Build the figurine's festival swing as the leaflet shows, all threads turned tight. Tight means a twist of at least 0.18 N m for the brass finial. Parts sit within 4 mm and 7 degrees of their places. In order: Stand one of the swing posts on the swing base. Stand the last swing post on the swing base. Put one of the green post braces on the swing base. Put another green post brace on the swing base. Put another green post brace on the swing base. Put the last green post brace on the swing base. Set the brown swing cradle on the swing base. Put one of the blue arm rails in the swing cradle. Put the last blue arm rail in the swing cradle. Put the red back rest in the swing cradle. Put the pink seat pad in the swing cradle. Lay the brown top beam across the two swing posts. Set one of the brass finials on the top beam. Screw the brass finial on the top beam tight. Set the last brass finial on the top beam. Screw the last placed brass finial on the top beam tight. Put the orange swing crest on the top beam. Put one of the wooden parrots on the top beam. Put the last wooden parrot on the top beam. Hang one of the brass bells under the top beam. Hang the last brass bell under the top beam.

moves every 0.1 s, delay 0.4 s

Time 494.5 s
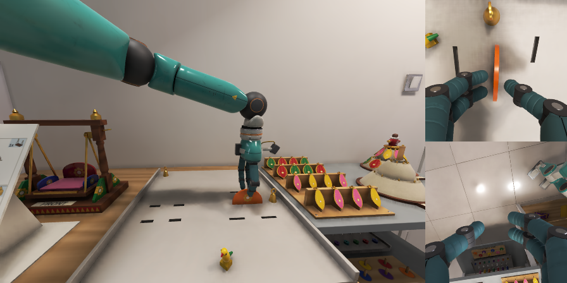C511 R615492198500600500400500509029t500476645i512523646m488523647e565415144 L525557346500600500505500400020t500519645i512482646m488482647e454476336 E546511

Lt500496500i500504500m500504500
Lt500495500m500505500
Lt500495500i500505500m500505500
Lt500495500i500505500m500505500
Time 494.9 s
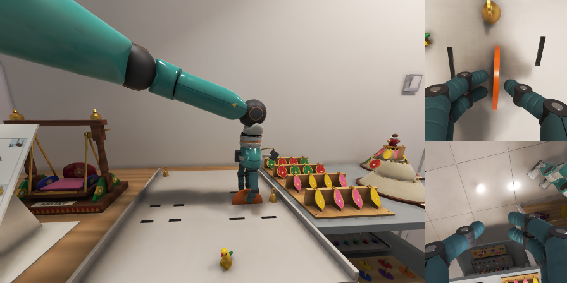C511 R615492198500600500400500509029t500476645i512523646m488523647e565415144 L524561346500600500505500400020t500519645i512482646m488482647e454478336 E546511

Lt500495500i500505500m500505500
Lt500495500i500505500m500505500
Lt500495500i500505500m500505500
Lt500499500i500501500m500501500
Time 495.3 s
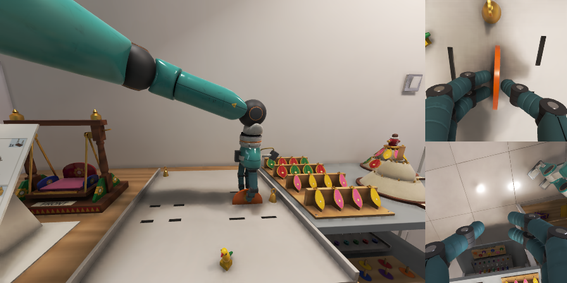C511 R615492198500600500400500509029t500476645i512523646m488523647e565415144 L524561346500600500505500400011t500514645i512486646m488486647e454478336 E546511

Lt500494497i500504498m500505498
Lt500488493i500509495m500510495
Lt500484491i500512494m500513493
Lt500485492m500512494
Lt500485493m500512495
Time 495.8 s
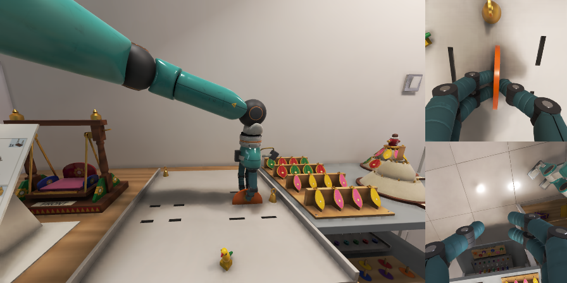C511 R615492198500600500400500509029t500476645i512523646m488523647e565415144 L524561346500600500505500400003t500510646i512490647m488490647e454477336 E546511

hold
hold
hold
L500492499
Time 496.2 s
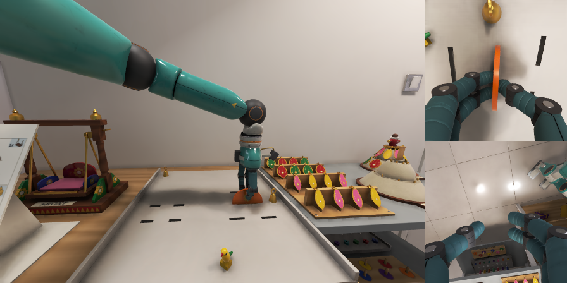C511 R615492198500600500400500509029t500476645i512523646m488523647e565415144 L524561346500600500505500400001t500509645i512491646m488491646e454478336 E546511

L499484499500499500500
L492478498499494500500
L483475497499488500500
L473468496499480500500
L466463494499475500500
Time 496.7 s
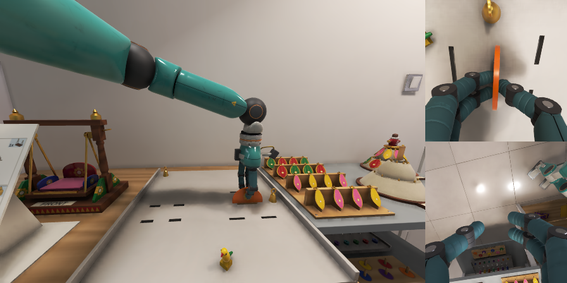C511 R615492198500600500400500509029t500476645i512523646m488523647e565415144 L524559346500600500506500400001t500509645i512491646m488491646e454477336 E546511

L462460493499473500500
L462459493498472500500e458473492
L461459494498472500500
L462459494498472500500
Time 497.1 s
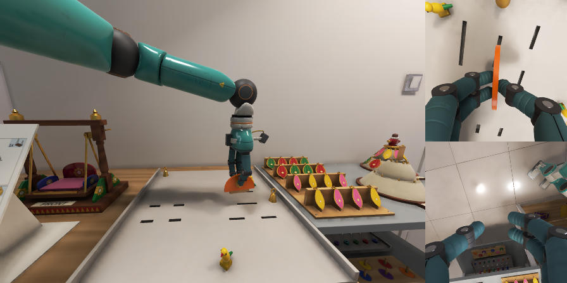C511 R615492198500600500400500509029t500476645i512523646m488523647e565415144 L516547344501600500527499404001t500509645i512491646m488491646e445470337 E546511

L462459493498472500500
L462459493498472500500
L462459493499472500500
L462459494499472500500
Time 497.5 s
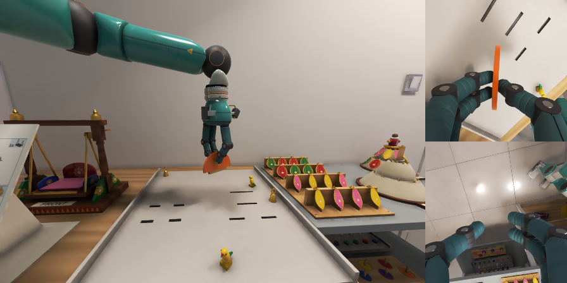C511 R615492198500600500400500509029t500476645i512523646m488523647e565415144 L499529342502600498563497423001t500509645i512491646m488491646e427459334 E546511

L462459494498472500500
L461459494498472500500
L461460493498472501500
L462460493498472501500
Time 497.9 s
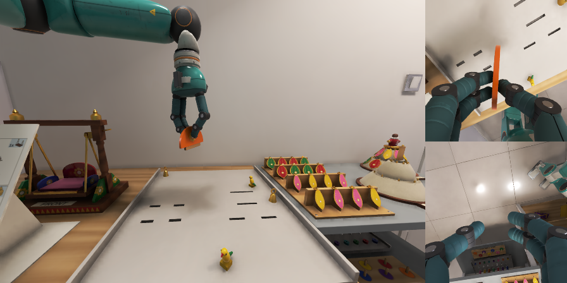C511 R615492198500600500400500509029t500476645i512523646m488523647e565415144 L483511339504600498589495455001t500509645i512491646m488491646e409453326 E546511

L460462496498471500500
L456467498498470500500
L451477503498469500500e475508475
L447488508497469501500
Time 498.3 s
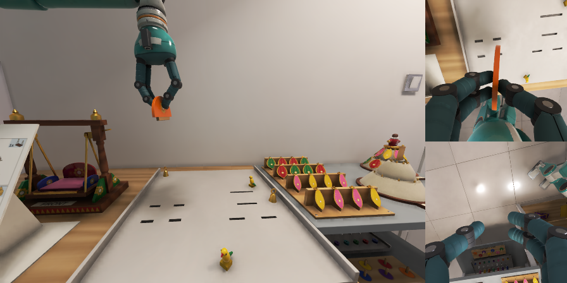C511 R615492198500600500400500509029t500476645i512523646m488523647e565415144 L466494336505600497600495496001t500509645i512491646m488491646e394450315 E546511

L446500513497470501500
L447508516497471501500
L447511517497472500500e484498471
L447511517498473500500e487497474
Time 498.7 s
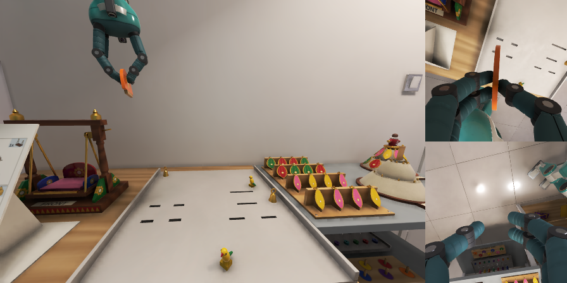C511 R615492198500600500400500508029t500476645i512523646m488523647e565415144 L446481336507600498591494540001t500509645i512491646m488491646e383451305 E546511

L447511517498473501500e490498479
L447511517497472501500e493499484
L447512517497472501500e496499488
L448511517498473501500e498499492
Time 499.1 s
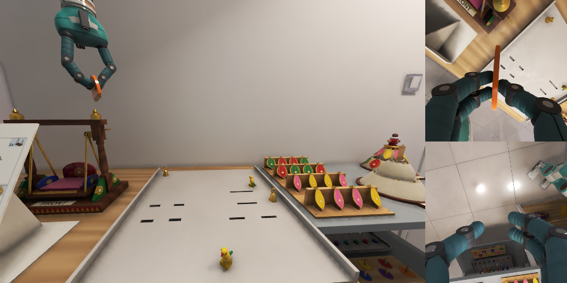C511 R615492198500600500400500509029t500476645i512523646m488523647e565415144 L423484343509600496566497575001t500509645i512491646m488491646e374453292 E546511

L450510516498474501500e499499497
L455509514498476500500e500499500
L466508511499482501500
L478506508499488501500
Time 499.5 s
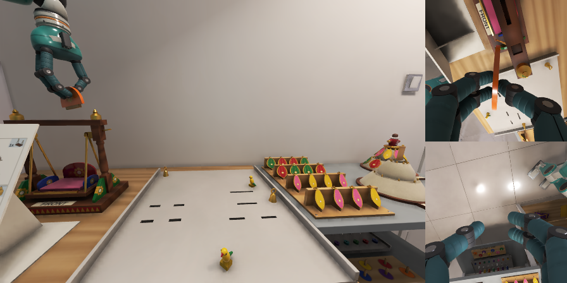C511 R615492198500600500400500508029t500476645i512523646m488523647e565415144 L401489350510599495531501595001t500509645i512491646m488491646e371452285 E546511

L489502504500494501500
Lt500486493m500513494
hold
hold
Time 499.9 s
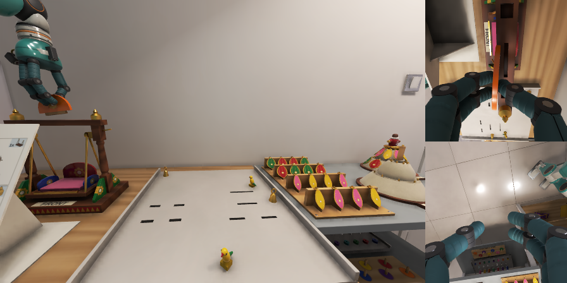C511 R615492198500600500400500509029t500476645i512523646m488523647e566415144 L383493355512599496500504600001t500509645i512491646m488491646e371452285 E546511

hold
L500501502
L500502504
L500503505499499499500
L500503505
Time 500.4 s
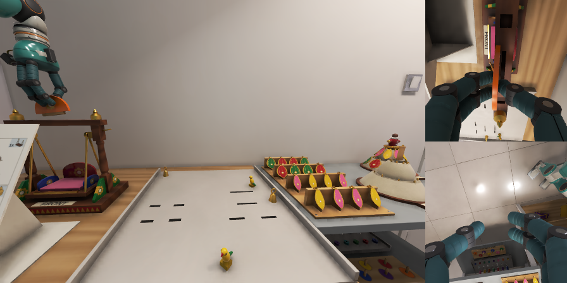C511 R615492198500600500400500509029t500476645i512523646m488523647e565415144 L382493356511599496497504600001t500509645i512491646m488491646e372451285 E546511

L500503504
L500503502
L499504501
L499505500
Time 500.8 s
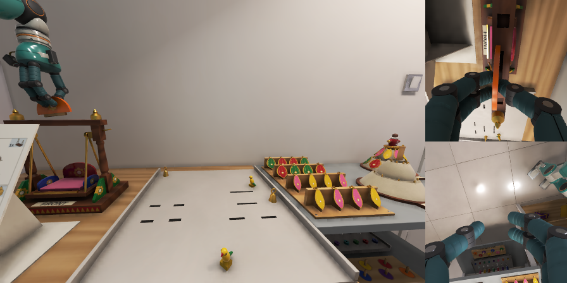C511 R615492198500600500400500509029t500476645i512523646m488523647e565415144 L382494357512599496496505600001t500509645i512491646m488491646e372451286 E546511

L498504500
L497503500
L498502500500500503500
L501502500499500506500
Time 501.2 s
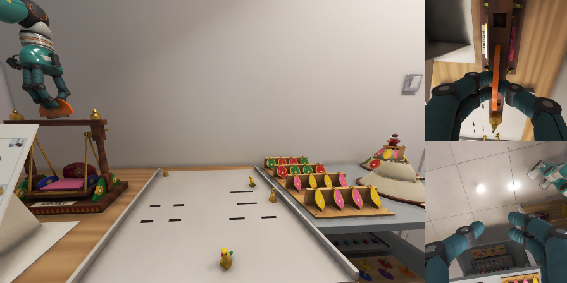C511 R615492198500600500400500509029t500476645i512523646m488523647e565415144 L381496358512599496496505600001t500509645i512491646m488491646e372452287 E546511

L503502500499500507500
L504503500500500507500
L503503500500500505500
L502504500
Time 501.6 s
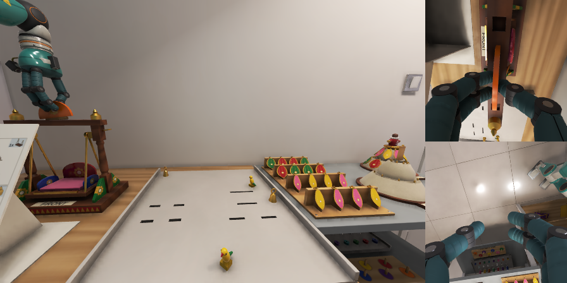C511 R615492198500600500400500509029t500476645i512523646m488523647e565415144 L381497358511599496496505600001t500509645i512491646m488491646e372452287 E546511

hold
hold
hold
Lt500493497i500506498m500507497
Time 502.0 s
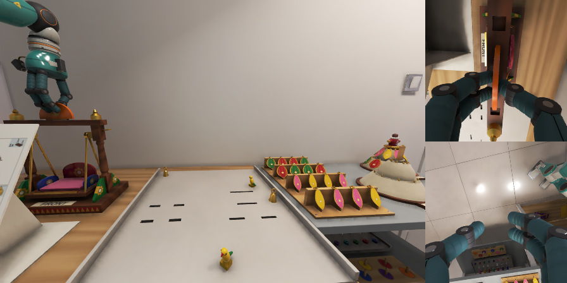C511 R615492198500600500400500509029t500476645i512523646m488523647e565415144 L382498358501600495495505600001t500509645i512491646m488491646e373450287 E546511

Lt500501500i500501500m500501500
Lt500501500i500499500m500498500
Lt500502500i500497500m500497500
Lt500503500i500496500m500496500
Lt500508500i500492500m500493500
Li500494500
hold
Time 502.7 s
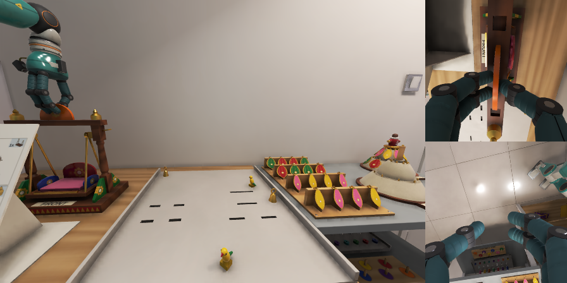C511 R615492198500600500400500509029t500476645i512523646m488523647e565415144 L382499358501600495495505600004t500511645i512490646m488490647e373450288 E546511

hold
hold
hold
hold
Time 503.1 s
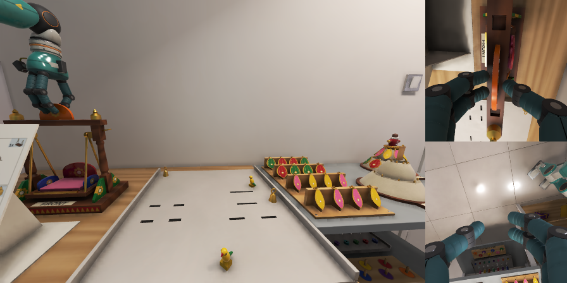C511 R615492198500600500400500509029t500476645i512523646m488523647e565415144 L382499358501600495495505600018t500518645i512483646m488483647e373450288 E546511

L500495500
L500485500
L500475500500502500500
L500467500500504500500
L505464498500510500500t500502500i500498500m500498500e506489503
L513464494501519499500e507484499
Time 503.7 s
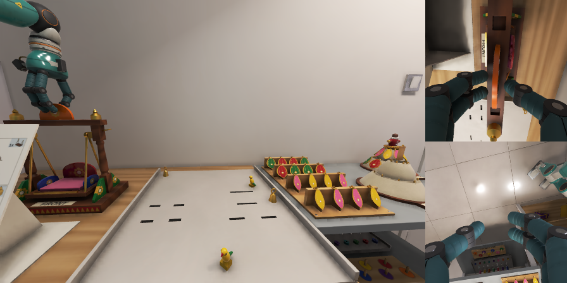C511 R615492198500600500400500509029t500476645i512523646m488523647e565415144 L382497358501600495495505600020t500519645i512482646m488482647e373450288 E546511

L525478488501523499500m500498500e504484492
L537503483500522499500e498492487
L543522479500520499500
L545528479500520499500
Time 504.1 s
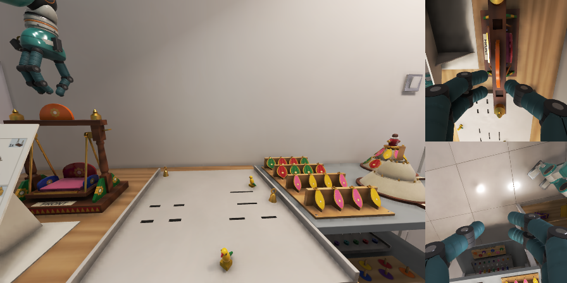C511 R614492198500600500400500509029t500476645i512523646m488523647e565415144 L383484358501600495506505600021t500520645i512481646m488482647e375447289 E546511

L545529479500520499500
L545528479500519499500
L545528479500519499500e499506503
L545527479500519499500e500506508
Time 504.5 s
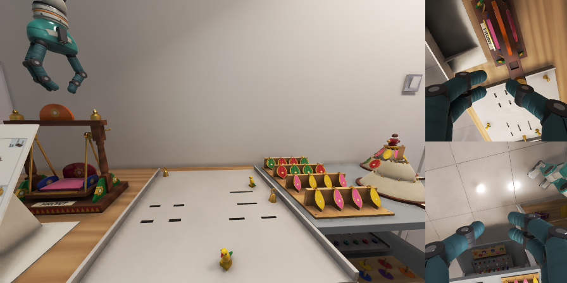C511 R615492198500600500400500509029t500476645i512523646m488523647e565415144 L399486350500600496538504592023t500521645i512480646m488480647e375443284 E546511

L545527479500519499500e503505511
L545527479500519499500e505503515
L545529479500519499500e508504521
L545527479500519499500
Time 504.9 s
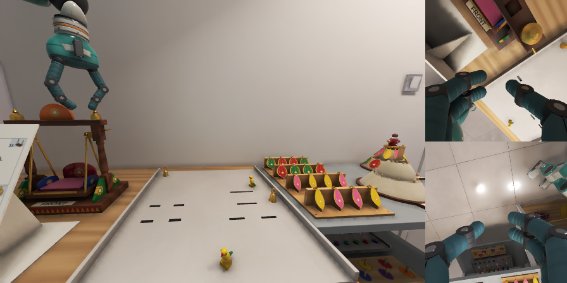C511 R615492198500600500400500509029t500476645i512523646m488523647e565415145 L418498341499600496563504578023t500521645i512480646m488480647e374445283 E546511

L545528479500519499500
L545528479500519499500
L544527479500519499500
L544527479501520499500
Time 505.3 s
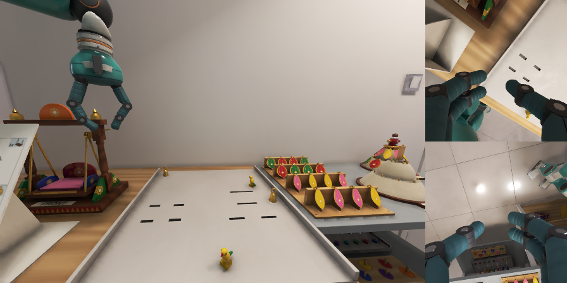C511 R614492198500600500400500509029t500476645i512523646m488523647e565415144 L438510332499600497582503557023t500521645i512480646m488480647e376446290 E546511

L545527479501520499500
L545528479500519499500
L545528479500519499500
L544528479500519499500
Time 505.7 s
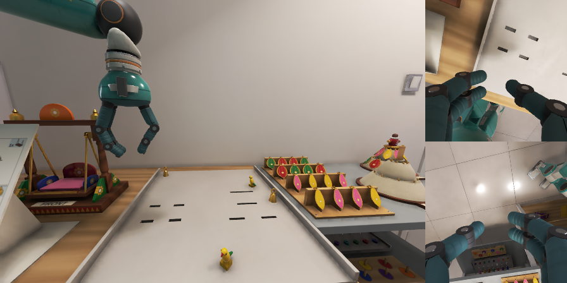C511 R615492198500600500400500509029t500476645i512523646m488523647e565415144 L457522323498600498595502531024t500521645i512480646m488480647e385449305 E546511

L545527479500519499500e555523532
L545527479500519499500
L544526480501519499500
L540526481501518499500
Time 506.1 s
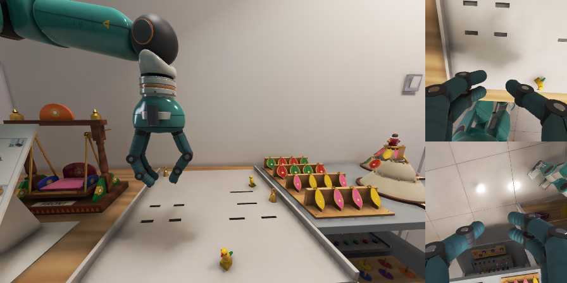C511 R615492198500600500400500509029t500476645i512523646m488523647e565415144 L476534314499600499600501502024t500521645i512480646m488480647e402456323 E546511

L534521484500515499500
L524515488500510499500
L514509493500506499500
hold
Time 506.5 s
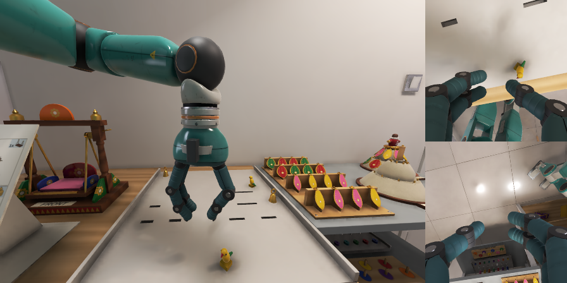C511 R615493198500600500400500509029t500476645i512523646m488523647e565415145 L495545305499600500597501474024t500521645i512480646m488480647e426468335 E546511

hold
hold
L500500500
L500502500
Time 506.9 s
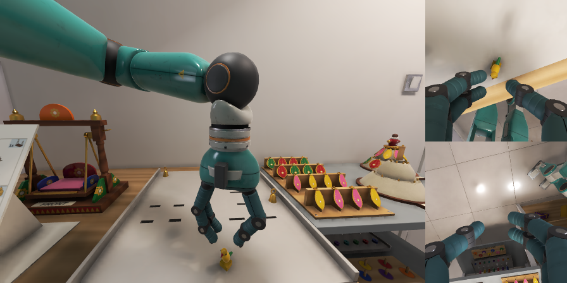C511 R615492198500600500400500509029t500476645i512523646m488523647e565415144 L504551301500600500592500461024t500521645i512480646m488480647e441475337 E546511

L501509501
L502518502
L502523501
L501523500e506511500
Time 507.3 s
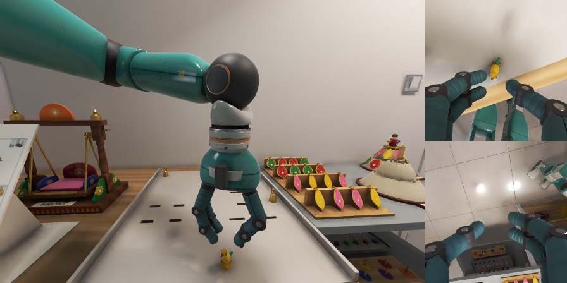C511 R615492198500600500400500509029t500476645i512523646m488523647e565415144 L504551301500600500592500462024t500521645i512480646m488480647e441475337 E546511

L500518500
L500513500
L500506500501500500500
hold
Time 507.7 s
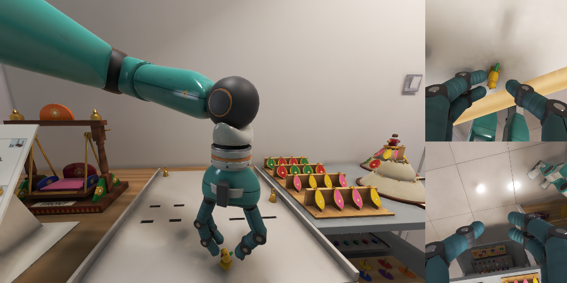C511 R615492198500600500400500509029t500476645i512523646m488523647e565415144 L505559301500600500592500462024t500521645i512480646m488480647e442479337 E546511

L500500500
Lt500496500i500504500m500504500
Li500505500m500505500
Lt500496500m500505500
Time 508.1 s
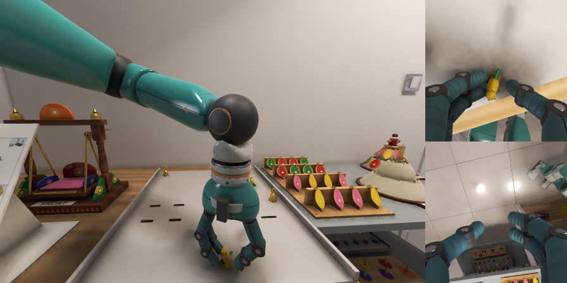C511 R614492198500600500400500509029t500476645i512523646m488523647e565415144 L505563301500600500592500462024t500521645i512480646m488480647e443482337 E546511

Lt500496500i500505500m500505500
Lt500496500i500505500m500505500
Lt500496500i500505500m500505500
Lt500496500i500505500m500505500
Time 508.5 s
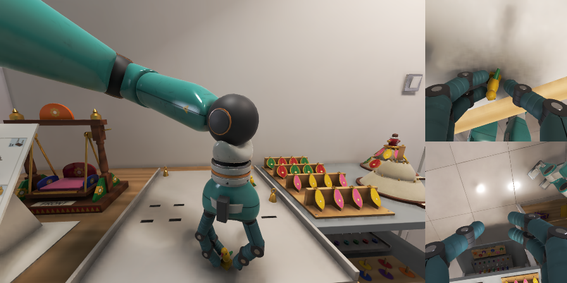C511 R615492198500600500400500509029t500476645i512523646m488523647e565415144 L505563301500600500592500462017t500518645i512484646m488483647e443482337 E546511

Lt500496500i500505500m500505500
Lt500501500i500500499m500506500
Lt500499499i500502499m500501499
Lt500495498i500504498m500502498
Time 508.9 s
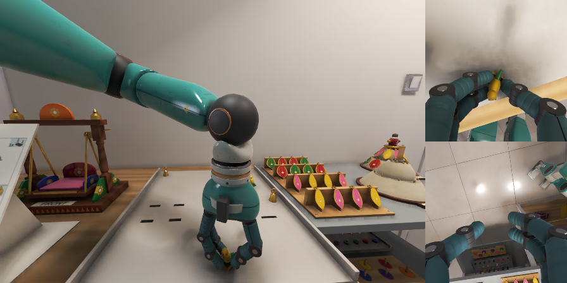C511 R615492198500600500400500509029t500476645i512523646m488523647e565415144 L505563301500600500592500462007t500513645i512489647m488489647e443482337 E546511

Lt500494498
hold
hold
L500499500
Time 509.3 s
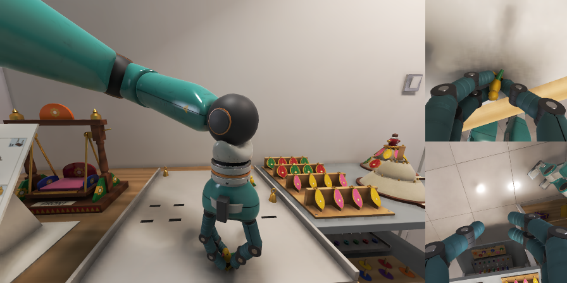C511 R615492198500600500400500509029t500476645i512523646m488523647e565415144 L505563301500600500592500462005t500513645i512490646m488492647e443482337 E546511

Li500505499
L500500500
Li500505498
hold
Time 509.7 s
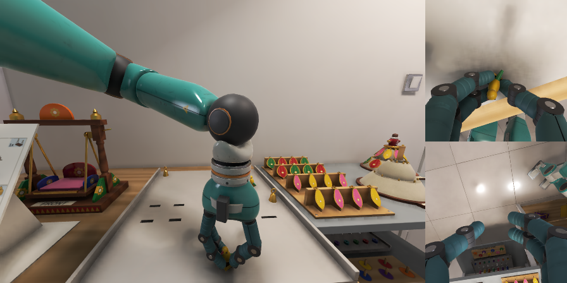C511 R615492198500600500400500509029t500476645i512523646m488523647e565415144 L505563301500600500592500462003t500511645i512490646m488492646e443482337 E546511

Lm500502500
Lt500495498
Li500505498
Lm500502499
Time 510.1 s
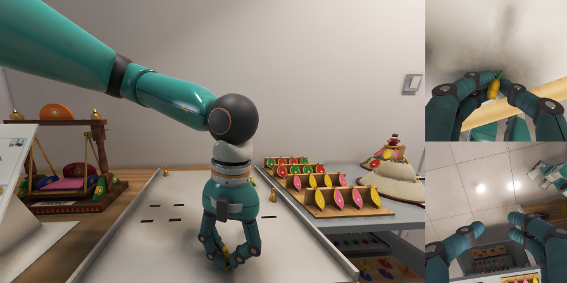C511 R615492198500600500400500509029t500476645i512523646m488523647e565415144 L505563301500600500592500462003t500511645i512490647m488492646e443482337 E546511

hold
Li500506498
L500499500
L500493500t500495498
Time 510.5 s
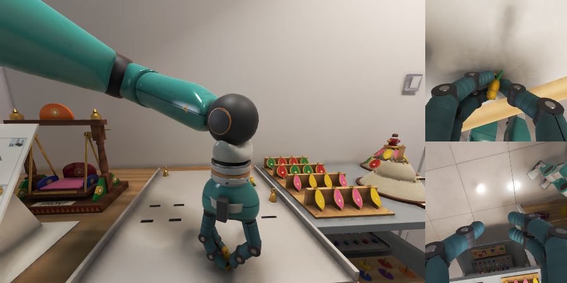C511 R615492198500600500400500509029t500476645i512523646m488523647e565415144 L505563301500600500592500462003t500511645i512490647m488493646e443482337 E546511

L498485501500499500500
L491481504500495500500t500494498
L482481508500491501500
L470478512500487501500
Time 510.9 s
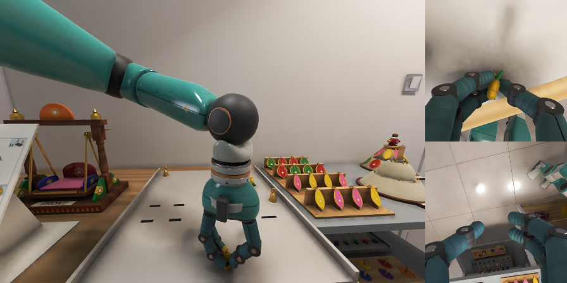C511 R615492198500600500400500509029t500476645i512523646m488523647e565415144 L505563301500600500592500462002t500511645i512490647m488493646e443482337 E546511

L461474516500483501500
L455473517500480502500
L454472518500480502500
L454472518500480502500
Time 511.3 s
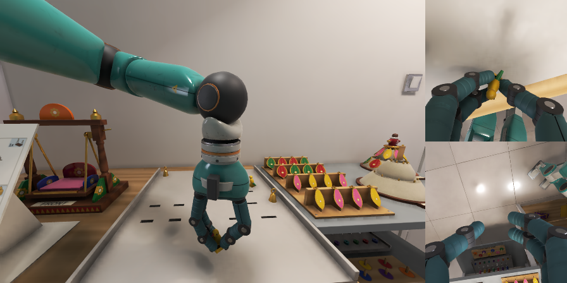C511 R615492198500600500400500509029t500476645i512523646m488523647e565415144 L500555303499600501595501470002t500511645i512490647m488493646e438477337 E546511

L455471518500480502500
L455472518500479502500
L455472518500479502500
L455472518501480502500t500495498i500507497
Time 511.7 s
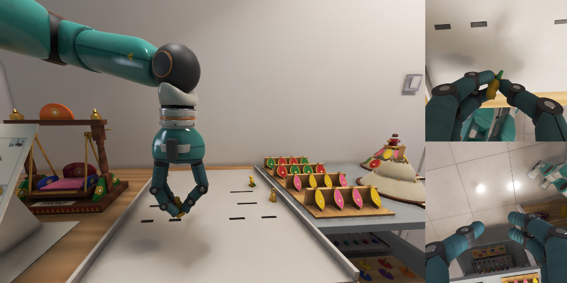C511 R615492198500600500400500509029t500476645i512523646m488523647e565415144 L481543311498600500600502499002t500510645i512490647m488493646e416465332 E546511

L455471519501480502500e463483456
L454471519500480501500
L455472519500480501500
L455472518500480502500
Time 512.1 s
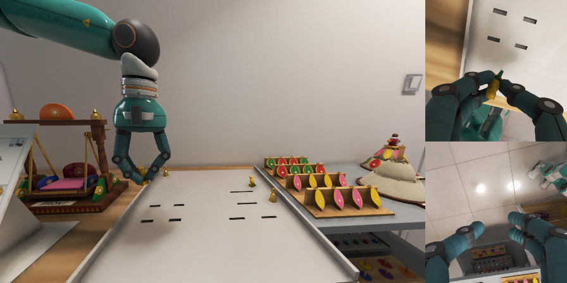C511 R615492198500600500400500509029t500476645i512523646m488523647e565415144 L461531319496600499596504529002t500510645i512490647m488493646e394453316 E546511

L455472518500480502500
L454471519501480502500e487497471
L454472519501479502500e490499476
L454472519500479502500e494497481
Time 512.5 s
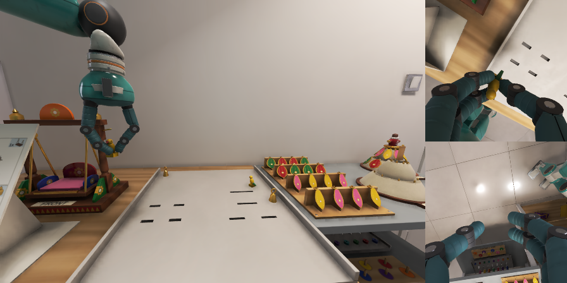C511 R615492198500600500400500509029t500476645i512523646m488523647e566415144 L441518327494600498583505556002t500511645i512490647m488493646e380446297 E546511

L454472519500480502500e497496486
L455471518500480502500e499496490
L455472518501480502500e500495494
L455472519501480503500e502495499
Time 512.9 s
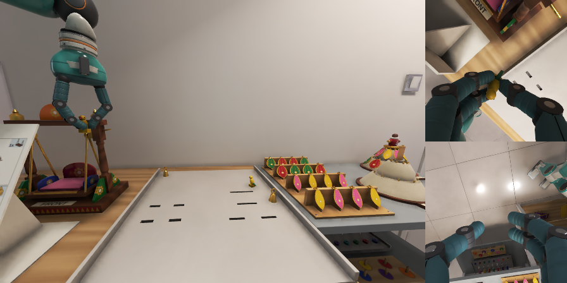C511 R615492198500600500400500509029t500476645i512523646m488523647e565415144 L422506335493600497562507578002t500511645i512490647m488493646e374445284 E546511

L454471519501480502500e503495503
L455472519500480502500e506495508
L455472518500480502500e507495512
L454473518500479502500
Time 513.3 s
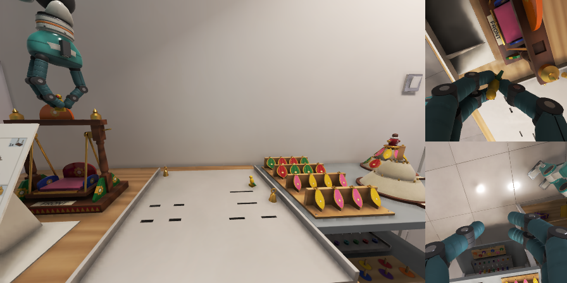C511 R614492198500600500400500509029t500476645i512523646m488523647e565415144 L402494342493600495536507593002t500511645i512490647m488493646e373443279 E546511

L454475519501478503500e513491519
L456492518501474504500e513493519
L461512516501470504500
L475531511502473503500
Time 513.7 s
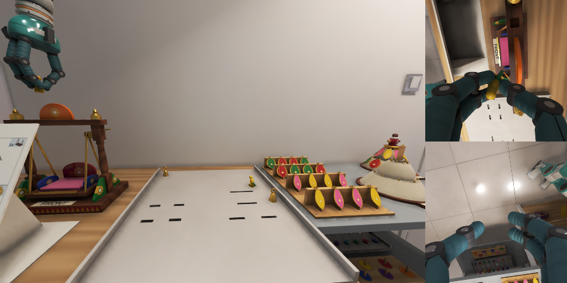C511 R615492198500600500400500509029t500476645i512523646m488523647e565415144 L383482350493599492506508599002t500511645i512490647m488493646e375441282 E546511

L490542505502479503500
L498537500501485503500
L500524499500490502500
L500512500
